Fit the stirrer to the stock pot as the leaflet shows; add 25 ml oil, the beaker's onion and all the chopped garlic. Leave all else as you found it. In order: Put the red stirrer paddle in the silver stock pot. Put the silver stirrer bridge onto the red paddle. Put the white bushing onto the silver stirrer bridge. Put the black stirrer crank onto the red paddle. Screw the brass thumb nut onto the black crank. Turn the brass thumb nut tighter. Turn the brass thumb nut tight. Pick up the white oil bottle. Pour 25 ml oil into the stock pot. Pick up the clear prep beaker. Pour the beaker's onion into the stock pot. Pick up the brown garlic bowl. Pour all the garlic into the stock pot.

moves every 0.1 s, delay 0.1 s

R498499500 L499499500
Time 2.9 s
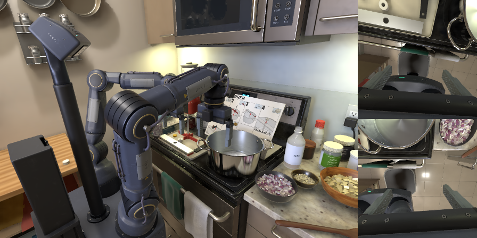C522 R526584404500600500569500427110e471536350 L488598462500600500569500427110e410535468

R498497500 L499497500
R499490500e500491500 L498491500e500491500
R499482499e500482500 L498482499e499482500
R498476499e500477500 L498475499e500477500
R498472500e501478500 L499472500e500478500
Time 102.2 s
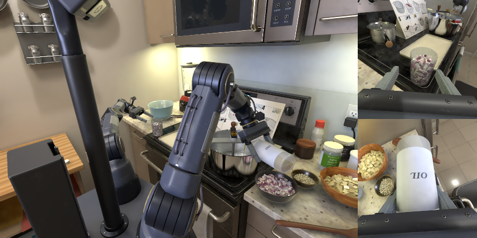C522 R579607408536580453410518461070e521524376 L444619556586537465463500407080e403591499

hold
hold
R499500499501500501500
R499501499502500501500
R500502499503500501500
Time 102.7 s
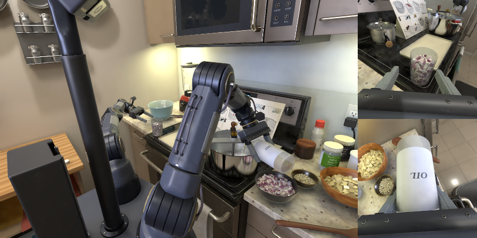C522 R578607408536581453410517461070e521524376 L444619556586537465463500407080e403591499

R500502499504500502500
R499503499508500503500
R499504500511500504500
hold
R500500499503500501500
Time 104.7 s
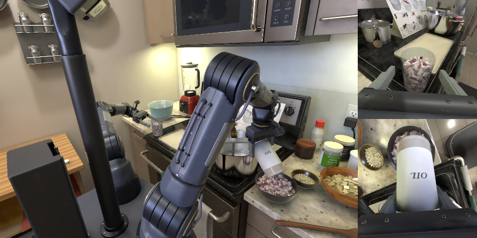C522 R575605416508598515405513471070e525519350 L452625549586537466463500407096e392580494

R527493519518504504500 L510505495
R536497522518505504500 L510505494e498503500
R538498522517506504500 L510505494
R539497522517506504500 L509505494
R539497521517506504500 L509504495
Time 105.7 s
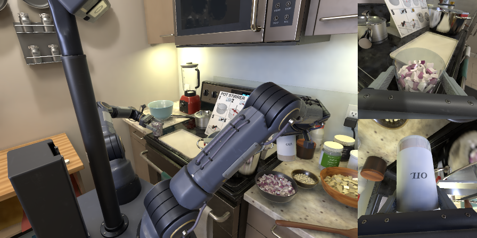C522 R611603441501571570400505496070e549536353 L462631545586537466463500407096e392581494

R539522520516505504500
R534526518510503502500
R528529514505502501500
R515528509
R504525503
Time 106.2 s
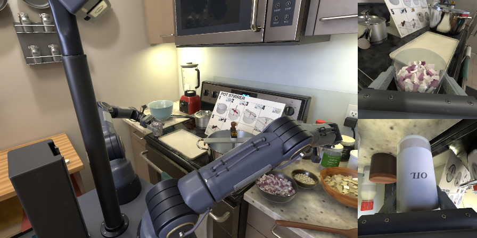C522 R629616451502556583400500503070e564560359 L463631545586538466463500407096e392581494

R499516500
R499509498
hold
hold
hold
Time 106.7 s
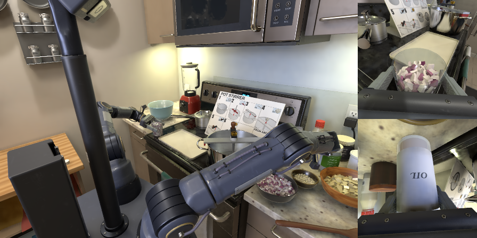C522 R629623452502556583400500503070e566565360 L463631544586538466463500407096e392581494

hold
L500499498
L501500498
L501499498
hold
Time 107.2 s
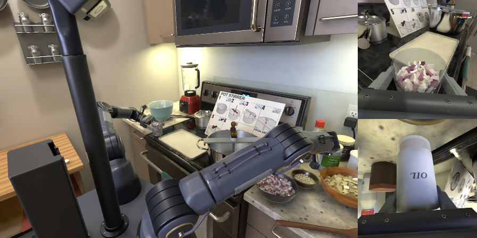C522 R629623452502556583400500503070e566565360 L463632544586538466463500407096e392581494

hold
hold
hold
hold
hold
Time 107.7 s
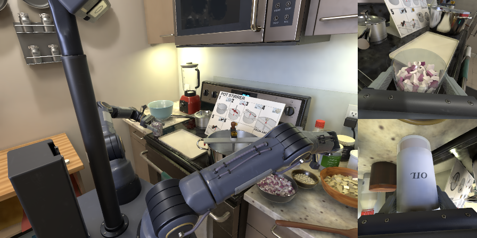C522 R629623452502556583400500503070e566565360 L464632544586538466463500407096e392581494

R499500499500500500540 L500499498500500500460
L500499498500500500460
L499499499500500500460
hold
L500499499
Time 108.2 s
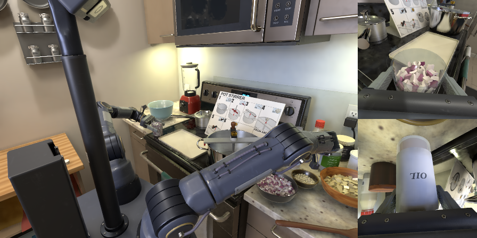C522 R629623452502556583400500503085e566565360 L463632544586538466463500407089e392581494

R499499499 L500499498500500500460
L500499498500500500490
L500499499500500500490
L500499499500500500490
hold
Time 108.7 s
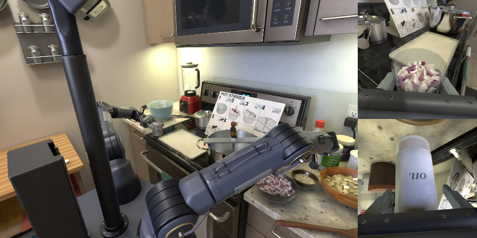C522 R629623452502556583400500503110e566565361 L463632544586538466463500407074e392581494

hold
hold
hold
R499492493 L500493498
R499483486 L501485497
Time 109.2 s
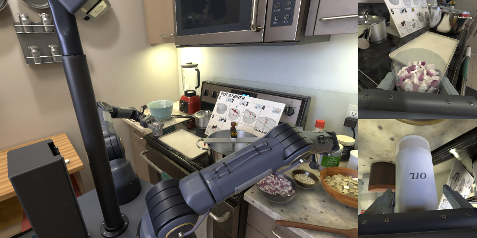C522 R629623452502556583400500503110e566565361 L463632544586538466463500407074e392581494

R499474479 L505474489
R498470476 L511468479
R498469474 L518472467
R498469474 L524479458500500501500
R498474478 L526483454498499503500
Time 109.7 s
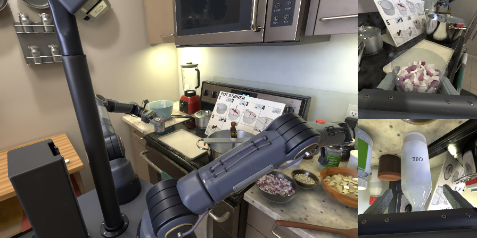C522 R628609441503556583400500503110e563555353 L470620534586538466464500407074e389569489

R498480484 L526484454497498504500
R499489491 L526484455497498505500
L525484455496498506500
R500499499 L526484455496497506500
L526485454497497505500
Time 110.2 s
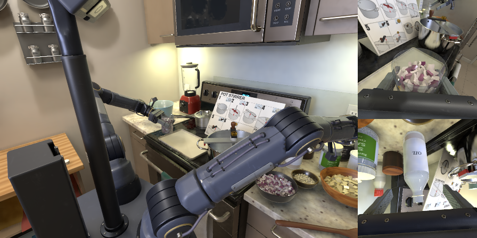C522 R628602436502556583400500503110e561550349 L485612511584543467468491406074e389551480

L525485454497498505500
L524484455496498505500
L525484456496497506500
L526484454496497506500
L524484455497498505500
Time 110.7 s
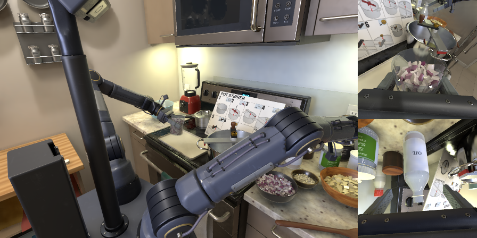C522 R628602436502556583400500503110e561550349 L500604488581549469475481405074e395536471

L525484454497498505500
L525484455496497505500
L525484454496497506500
L524485455496498506500
L525486455497498505500
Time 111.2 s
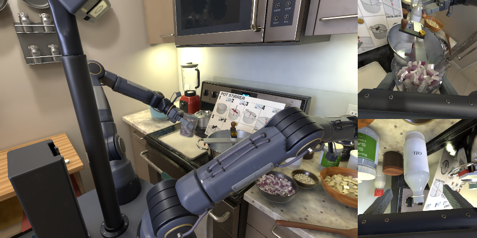C522 R628602436502556583400500503110e561550349 L515597465577555469482472406074e404526463

L526488454496497505500
L525491454496497505500
L526495453496497506500
L525499454496497506500
L526502452496497506500
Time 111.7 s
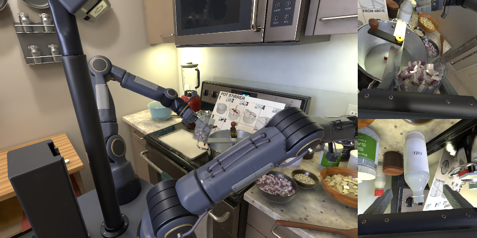C522 R628602436502556583400500503110e561550349 L531593441573560468490464407074e415522460

L526506453496497505500
L525510455497497505500
L523513458496498506500
L514511471493498509500
L504508485490499512500
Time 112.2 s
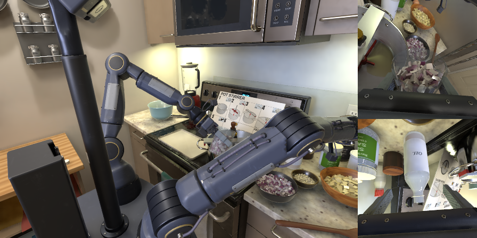C522 R629602435502556583400500503110e561550349 L545598418568565467498456410074e437520454

L497504495488500513500
L496502498488500514500
L496501499490500512500
L497500499492500509500
L498500500495500505500
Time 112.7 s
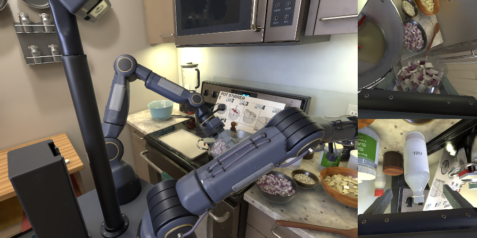C522 R629602435502556583400500503110e561550349 L545600415553571453511440421074e445522455

hold
hold
hold
hold
hold
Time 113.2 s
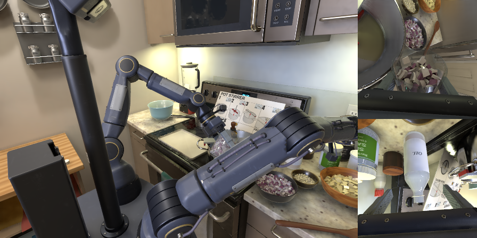C522 R629602435502556583400500503110e561550349 L545600415551571451512437423074e446523456

R497498501 L497499501
hold
hold
hold
hold
